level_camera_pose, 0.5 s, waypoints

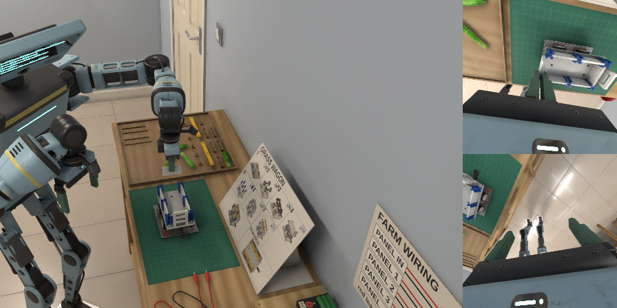R -371 889 999, 0 100 0, -42 0 -91, 110. L -163 1052 1347, 0 100 1, 23 1 -97, 5. Base. Camera 1220, 3 59 81, 100 -5 0
R407722500500600500458500409110 L459763587500600501523501403005 B500500500

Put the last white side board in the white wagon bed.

L459768581501600500529500404000
